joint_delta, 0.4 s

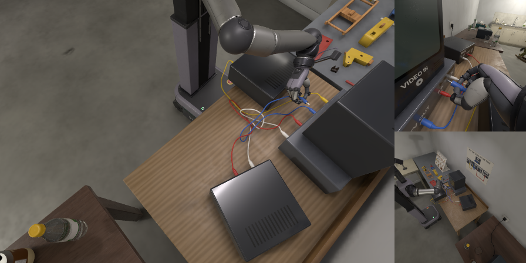R joints 86 35 72 101 41 105 4, 549 -176 896, 65 -12 -75, -18 -98 1, 3, tips 15 27 91, 16 47 92, 6 38 55, -8 36 49. Torso joints 778. Base. Camera 556 -710 1560, -28 29 -92, 74 67 -2

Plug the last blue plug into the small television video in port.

R505463506474513490478497t501504499i501496498m500500500r500500500 B500500500
